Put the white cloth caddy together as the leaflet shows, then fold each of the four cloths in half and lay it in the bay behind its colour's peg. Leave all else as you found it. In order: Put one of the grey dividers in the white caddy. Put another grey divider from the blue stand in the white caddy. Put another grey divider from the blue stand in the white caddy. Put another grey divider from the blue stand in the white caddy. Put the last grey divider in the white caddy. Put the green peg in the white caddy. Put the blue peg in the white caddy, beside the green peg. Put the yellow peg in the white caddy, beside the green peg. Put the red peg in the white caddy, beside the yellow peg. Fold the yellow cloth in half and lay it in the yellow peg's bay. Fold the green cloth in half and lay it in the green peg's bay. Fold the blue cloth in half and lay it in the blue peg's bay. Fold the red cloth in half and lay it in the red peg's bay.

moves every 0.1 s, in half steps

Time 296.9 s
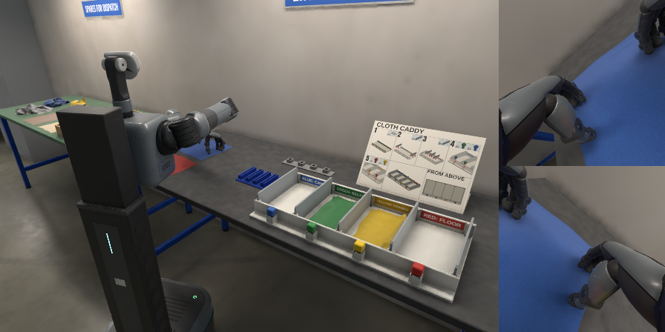C525 R443676687501600501568499573055t517511624i527581625m506583625r484580621e470595595 L406678718500600501432501427055t516491624i527420625m506417625r484420621e333626630

Rt500505500i500495500m500495500r500495500 Li500505500m500505500r500505500
Ri500495500m500495500r500495500 Li500505500m500501500r500505500
R499510498m500499500r500495500 L498512501i500505500r500505500
Rt500505500i500495500r501494500 Li500505500r500506500
Rt500505500i500495500r501494500 Lt501500500i500505500r501506500
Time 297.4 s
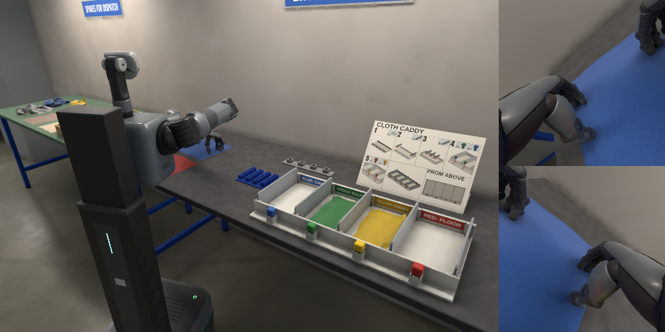C525 R443676687500600501568499573050t517514624i526579625m506583625r485572621e470595595 L406678718500600500432501427052t516490624i526426625m506418625r485428621e333626631

Rt500505500r501494500 Li499506500r501506500
Rt500505500i500499500r501494499 Lr501506500
Rt500505500r501494499 Lt501499500i500502500r500500499
Rt500505500r501494500 Lt501485499i499509498m500504500r500497500
Rt500505500 Lt502471496i499516496m500508499
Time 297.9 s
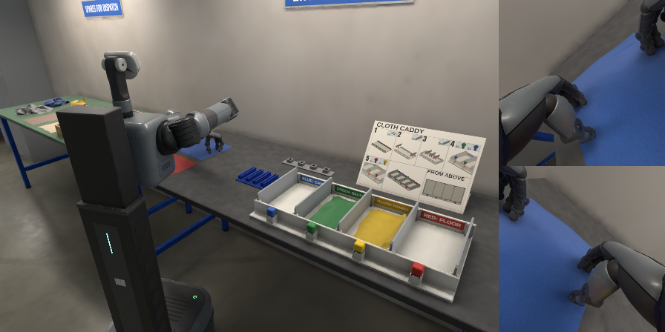C525 R442676687500600501568499573048t517516624i527579625m506583625r486562621e470595595 L406678717501600501432501427046t516488624i526430625m506420625r485431621e333626630

Rt500506500i500499500r500495500 Lt503462491i498523494m500512498r500499500
Rt500506500i500499500r500494500 Lt503465489i499518494m500514497r500504500
Rt500503499r500501500 Lt502479492i499513496m500514497r501508500
Rt501516497i499492499m500496500r499516500 Lt501489496i499510497m500512498r501509500
R500510500t502529492i499485497m500492498 Lt502489496i499512496m500509499r501507500
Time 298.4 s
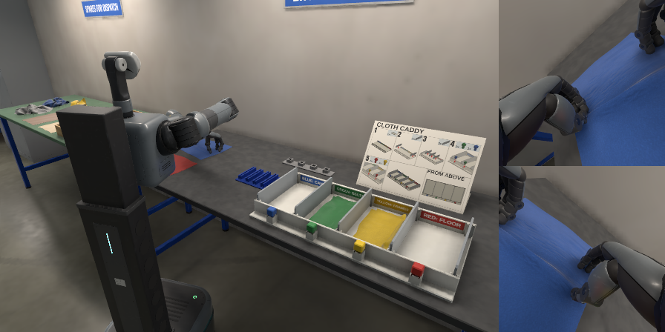C525 R443676687500600501568499573037t517526623i526577625m506581624r486568621e470595595 L406679717501600500432501427000t517456618i524448621m506436622r486438621e333627630

Rt504535488i498479496m500489498 L498508501t503487495i499514496m500507500r501506500
Rt503525490i499482496m500488498r500501500 Lt503486494i499514495m500508499r500505500
Rt502514495i499487497m500490499r500496500 L496510499t503484493i499515495m500508499r500505500
R498506501i499491498m500490499r501493500 Lt504482492i499516493m500508498r500505500
R498508501t501506498i499491497m500492499r501494500 Lt504481492i499517493m500506499r500505500
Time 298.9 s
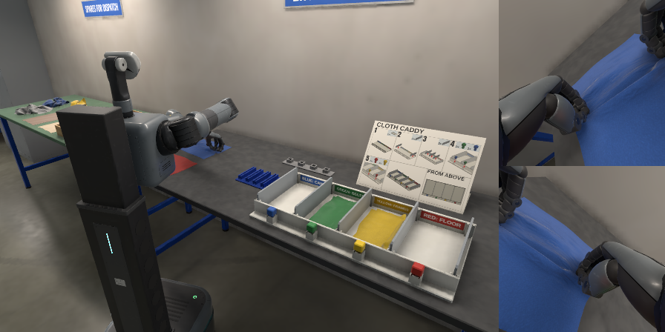C525 R443677687500600501568499573000t519553614i525560622m506566622r485569621e470595595 L406678718501600501432501427000t516456619i524450623m506445621r487446621e333626630

Rt501508497i499489496m500493499r501494500 Lt505481491i498518492m500505499r500504499
R498510501i499488496m500495499r500495500 Lt505480491i498519492r500504499
Rt501509497i499487496r500496500 Li498520491m500505499
Rt502509496i499487496m500497500r500497500 L496512501t505479490r500502500
Rt502510495i499486495m500497500r500497500 Lt506478489i498521490m500505498r500502500
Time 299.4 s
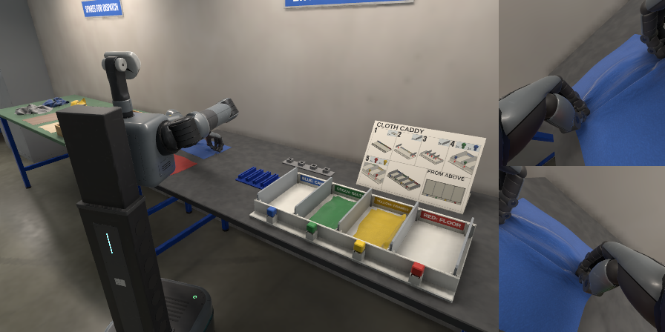C525 R443677687500600501568499573000t518555615i525560623m506560622r486562621e470595595 L406678718501600501432501427000t514456620i524451624m506448622r487451621e334626630

Rt503511495i499485495m500497500 Lm500505498
Rr500498500 Lt506477488
R497510499t503512494m500497499r500498500 Lt507476488m500506498
Ri499484494m500496499
R498510501t503512493r500498500
hold
Rt503513493m500496498 L496514499
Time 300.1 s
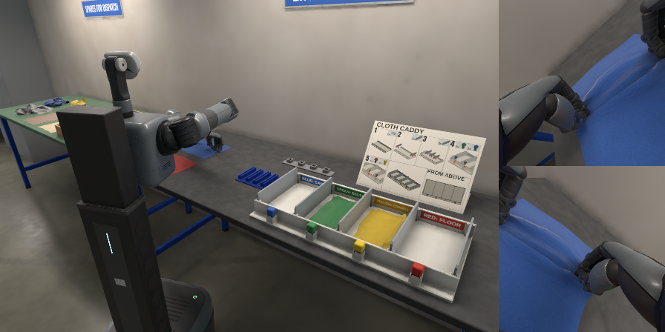C525 R443676687500600501568499573000t517555616i525559623m506559622r486558621e470595595 L406678718501600501432501427000t514456620i524453624m506448622r487452621e334626630

Ri499483493
L496512501
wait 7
R498508501
hold
R498510501
hold
hold
hold
R497506499 L496508499
R497502499 L496504499
R498494501r500499500 L496498501t507475488
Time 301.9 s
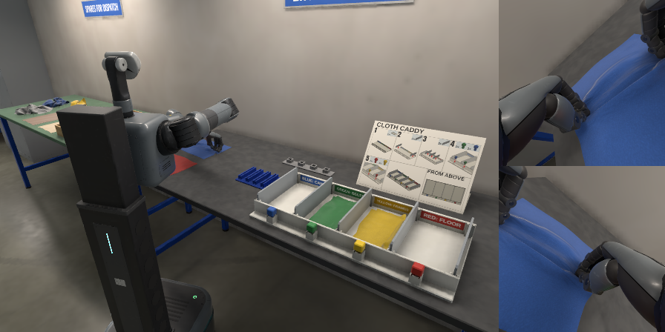C525 R443676687500600501568500573000t517555616i525559624m506559622r486557621e470595595 L406678718500600500432500427000t514456620i523453624m506448622r487452621e333626630

R498486501m500495498 L496490501
R500480500 L496482501
R500478500 L500476500t507475487m500507497
R500478500t500485507i500501501m500502502r500497500 L501476497
R502486499t500488507i500498501m500499502r500494500 L501486497
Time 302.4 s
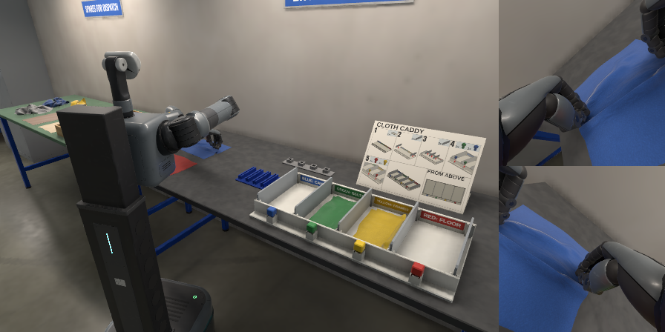C525 R442671687500600500568500574000t517551619i525561625m506559623r487555621e471593595 L406673718500600500432500427000t514456621i523453624m506448623r487452621e332625631

Rt499489506r500495500 L500496500
Ri500495500m500496501 Li499518490r500498500
R500500500t500492501i500499500m500500501r499506500 Li499515491r500496500
R500500500t500487500i501506500m500506500r499514501 Lt505486493i500505497m500499499r499491501
Rt500483500i501513500m500512500r498518501 Lt503511502i501485501m500485502r498481502
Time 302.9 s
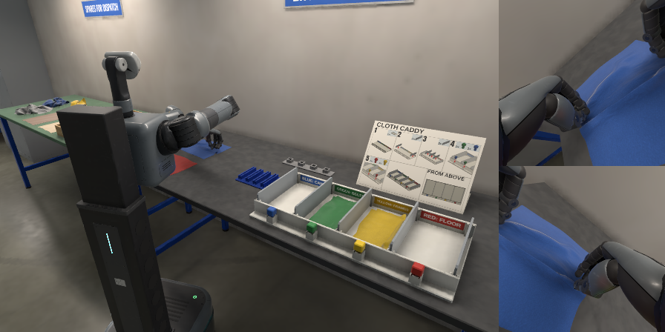C525 R442671687500600500568500573010t517534624i525560625m506561625r486561622e471592595 L406673718500600500432500427000t515454620i524449624m506446623r487446621e332625631

R501500502t500482500i502516500m500516500r498517499 Lt500532503i503472501m500472502r497472501
Rt500482500i502517500m500517500r499516499 Lt499533503i503473501m500477501r498480500
R501500502t500484500i501515500m500516500r499511500 Lt500525501i502479500m500485500
R501500502i501510500r499510500 Lm500493499r499493499
R501500502 Lt502504500
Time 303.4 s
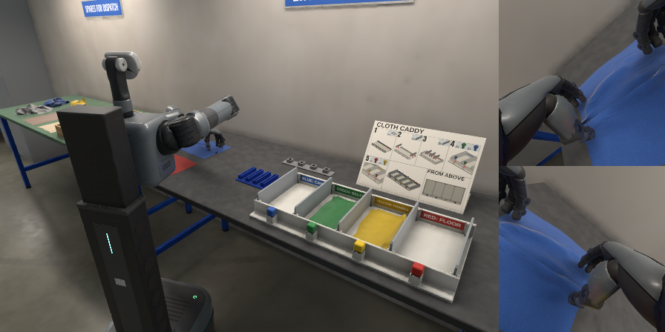C525 R443671687500600500568500573056t517511624i527583625m506583625r484582621e471592595 L406673718500600500432500427055t516489623i527417625m506418625r484420621e332625631

R503500501 L502500499
R503502501t500499500
R501502502
R501504502 L500502500
R501504502 L500504500
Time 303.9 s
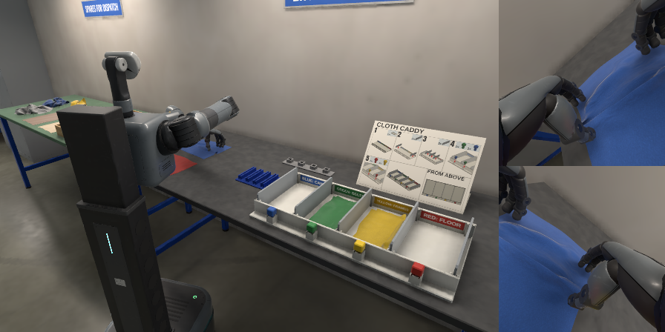C525 R443672688500600500568500573058t517510624i527584625m506584625r484584621e470593595 L406673718500600500432500427056t517490623i527417625m506417624r484417621e332625631

R501506502 L499506498
R500506500 L499508498
R500506500 L500506500
R500506500 L500506500
R499506498 L500504500
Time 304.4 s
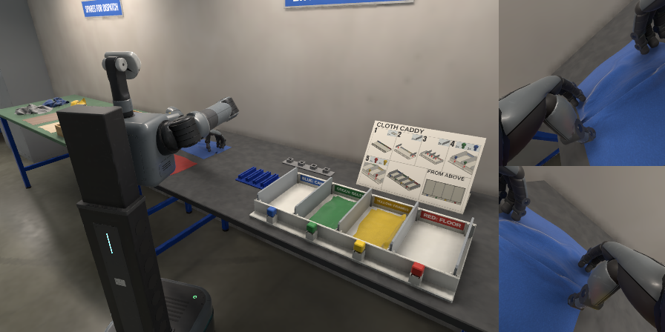C525 R443673688500600500568500573058t517510624i527584625m506584625r484584621e470594595 L406675718500600500432500427056t517490623i527417625m506417624r484417621e333625631

R499504498 L500504500
hold
R500500500
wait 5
R498500501 L497500499
hold
hold
